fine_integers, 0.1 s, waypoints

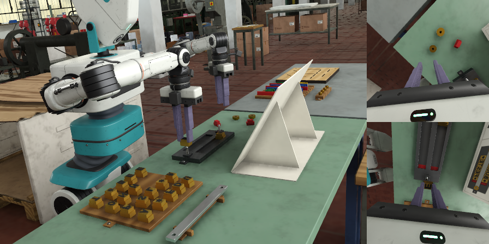R 397 -89 76, -1 -1 -100, 99 -13 -1, 24. L 381 354 73, 0 1 -100, 76 -66 -1, 38. Camera 908 -1158 496, -41 86 -30, 91 40 -10
39748,-8867,7598,23615,20661,-198,2430,38101,35394,7306,-28507,-13003,6,3791

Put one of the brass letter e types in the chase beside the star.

41849,-573,7580,23604,20633,9,1528,38076,35363,7283,-28524,-13007,23,3791
